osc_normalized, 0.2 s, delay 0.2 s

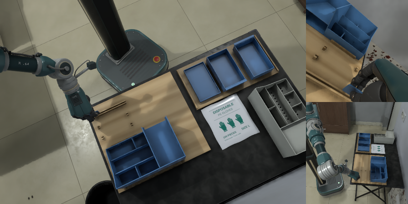R 310 -390 58, 10 -4 -99, 90 -42 11, 0, tips 15 40 124, 24 53 125, 6 53 125, -10 40 60, -21 39 55. Base. Camera 722 -353 1004, -27 15 -95, 73 67 -10

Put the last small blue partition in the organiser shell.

[0.062, 0.003, 0.094, 0.083, 0.027, -0.269, 0.99, 0.000, 0.000, 0.000, 0.000, 0.000, 0.000, 0.000, 0.000, 0.000, 0.000, 0.000, 0.000, 0.000, 0.000, 0.000, 0.000, 0.000, 0.000]
